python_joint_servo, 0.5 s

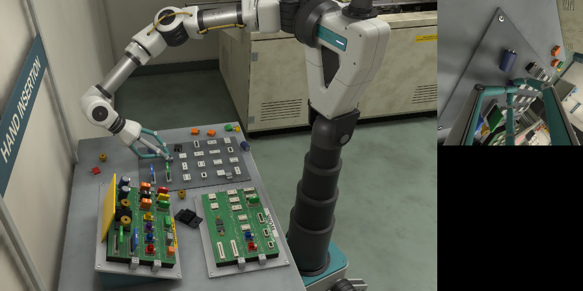R joints 81 40 -118 56 -60 95 22, 450 -281 18, -63 13 -77, -75 16 64, 15, tips 0 13 191, 13 7 200, -13 7 200. Torso joints 444. Base. Camera 758 748 892, -35 -71 -61, -89 45 -1
arm.servo_j([1.411, 0.690, -2.053, 0.976, -1.044, 1.651, 0.385])
arm.gripper.move(0.015)
arm.move_thumb(0.000, 0.013, 0.191)
arm.move_index(0.013, 0.007, 0.200)
arm.move_middle(-0.013, 0.007, 0.200)
torso.move(0.444)
base.move(0.000, 0.000, 0.000)

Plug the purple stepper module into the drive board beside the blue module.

arm.servo_j([1.410, 0.687, -2.053, 0.971, -1.043, 1.652, 0.384])
arm.gripper.move(0.000)
arm.move_thumb(0.000, 0.012, 0.190)
arm.move_index(0.001, 0.002, 0.198)
arm.move_middle(-0.002, 0.001, 0.198)
